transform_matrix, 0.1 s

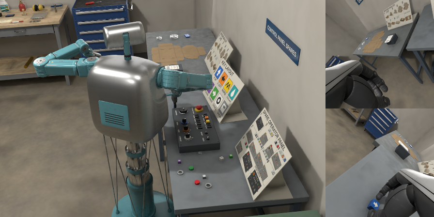R 490 -49 21, 0 0 -100, 89 46 0, 14, tips 15 27 124, 15 68 125, 7 43 74. L 312 420 319, 0 1 -100, -100 -1 0, 8, tips 15 -35 125, 24 -58 125, 6 -59 126. Base. Camera -1421 -938 1304, 76 39 -53, 43 -90 -6
right matrix: -0.463 0.887 0.001 0.490 0.887 0.463 0.001 -0.049 0.000 0.002 -1.000 0.021; gripper: 0.014; thumb: 0.015 0.027 0.124; index: 0.015 0.068 0.125; middle: 0.007 0.043 0.074
left matrix: 0.005 -1.000 0.004 0.312 -1.000 -0.005 0.005 0.420 -0.005 -0.004 -1.000 0.319; gripper: 0.008; thumb: 0.015 -0.035 0.125; index: 0.024 -0.058 0.125; middle: 0.006 -0.059 0.126
base: 0.000 0.000 0.000

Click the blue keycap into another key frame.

right matrix: -0.462 0.887 0.002 0.490 0.887 0.462 0.001 -0.049 0.000 0.003 -1.000 0.019; middle: 0.006 0.044 0.074
left gripper: 0.009; thumb: 0.015 -0.035 0.124; index: 0.024 -0.059 0.126
